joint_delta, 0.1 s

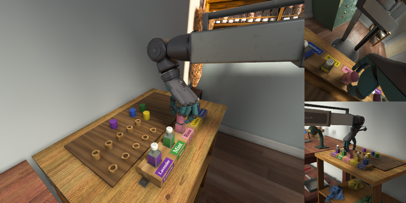R joints -2 84 189 5 -112 -170, 632 23 97, 15 -1 -99, -98 12 -15, 42, tips 15 19 122, 24 75 123, 6 76 123, -9 31 78, -18 33 70. Torso joints 684. Camera 498 428 367, 47 -75 -46, -85 -52 -2

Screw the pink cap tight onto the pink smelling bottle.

R501500500502501516495t500504500i499495500m500497500r500500499l500500501
